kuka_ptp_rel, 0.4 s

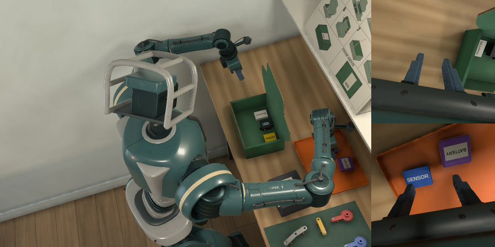R joints 78 27 -92 77 69 -78 77, 569 -157 53, 19 -10 -98, -40 -92 1, 69. L joints 52 58 -51 104 72 -86 18, 489 294 122, 22 -13 -97, -34 -94 5, 35. Torso joints 399. Base. Camera -161 -821 1591, 19 57 -80, 85 -50 -16

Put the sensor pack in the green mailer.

R: PTP_REL {A1 0.08, A2 -4.15, A3 0.05, A4 -5.38, A5 0.66, A6 0.35, A7 -1.23}
L: PTP_REL {A1 -0.02, A2 0.00, A3 0.01, A4 -0.09, A5 0.02, A6 0.04, A7 -0.08}
